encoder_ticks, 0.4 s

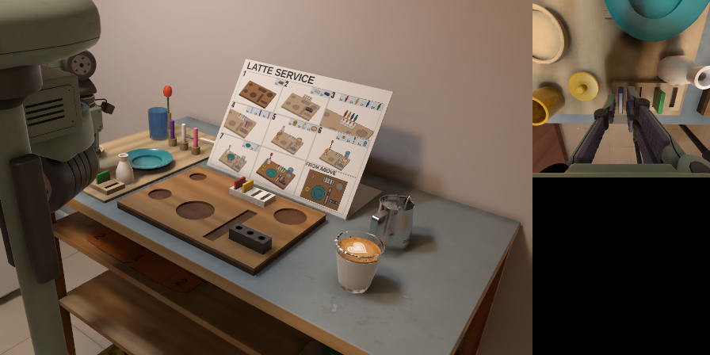R joints -114 100 78 129 75 93 -17, 465 266 44, -1 0 -100, 0 -100 0, 16. Torso joints 577. Base. Camera -167 -689 546, 74 51 -43, 59 -81 6
750,3184,2938,3521,2899,3107,1854,16,577,0,0,2048

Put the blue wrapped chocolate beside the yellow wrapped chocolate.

751,3184,2938,3521,2899,3107,1854,5,577,0,0,2048
